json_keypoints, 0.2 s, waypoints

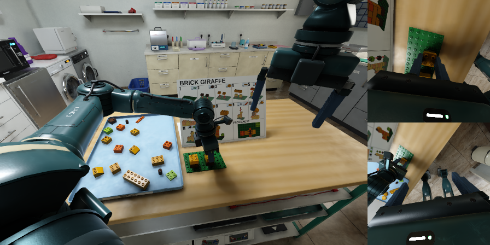R 444 6 315, 0 0 -100, 0 -100 0, 110. L 470 163 52, 14 -15 -98, -75 -66 0, 31. Base. Camera 103 47 483, 68 43 -59, 54 -84 0
{"right": {"points": [443.8, 6.2, 435.4, 443.7, 71.2, 315.4, 443.7, -58.8, 315.4]}, "left": {"points": [453.3, 181.1, 169.8, 450.6, 146.2, 52.3, 488.6, 179.5, 52.4]}, "base": [0.0, 0.0, 0.000]}

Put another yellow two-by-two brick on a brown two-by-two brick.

{"right": {"points": [443.7, 6.2, 435.4, 443.7, 71.1, 315.4, 443.7, -58.9, 315.4]}, "left": {"points": [453.4, 181.3, 163.9, 461.9, 156.1, 46.4, 477.7, 169.9, 46.5]}, "base": [0.2, 0.2, 0.000]}
